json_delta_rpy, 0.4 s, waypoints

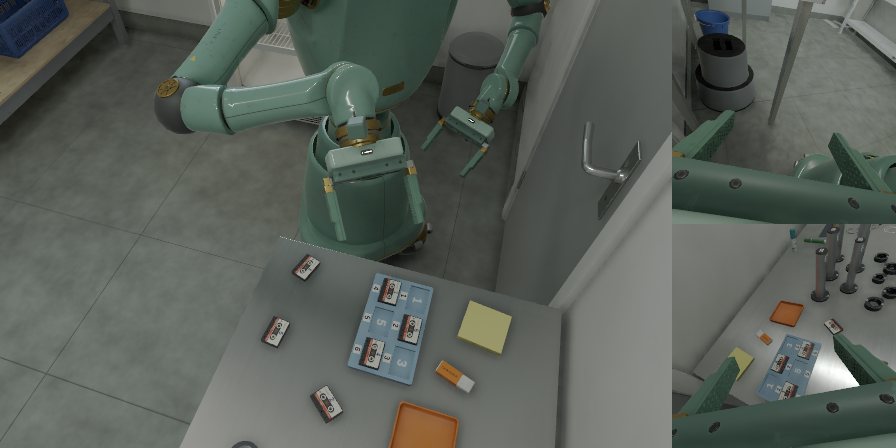R 592 -305 1019, 81 -17 -57, -21 -98 0, 110. L 317 61 735, 24 -83 -51, -95 -30 4, 110. Camera 959 -561 1610, -54 27 -80, 46 89 -1

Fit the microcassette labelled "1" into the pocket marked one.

{"right": {"position": {"x": 0.2, "y": -0.6, "z": 0.5}, "rotation": {"roll": -0.5, "pitch": 0.2, "yaw": 0.0}}, "left": {"position": {"x": -0.3, "y": -0.3, "z": -31.0}, "rotation": {"roll": 0.0, "pitch": -0.1, "yaw": 0.0}}}
